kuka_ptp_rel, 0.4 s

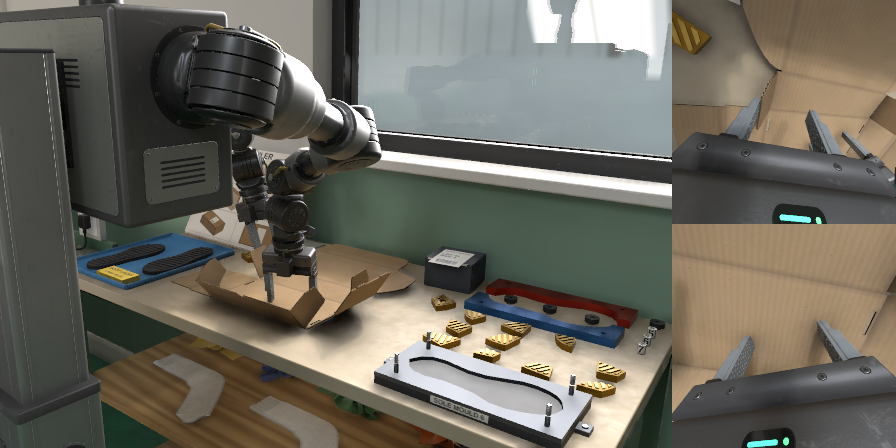R joints 74 -12 -115 66 -60 -13 143, 491 66 816, 13 6 -99, 44 -90 0, 89. L joints 80 34 -106 81 -54 1 140, 584 241 881, 10 -23 -97, 5 -97 24, 64. Torso joints 830. Base. Camera -443 -859 1346, 73 63 -26, 65 -76 1

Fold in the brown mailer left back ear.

R: GRIP(88.7)
L: PTP_REL {A1 -3.80, A2 0.53, A3 2.78, A4 0.94, A5 6.29, A6 -0.47, A7 -1.74}
L: GRIP(64.1)
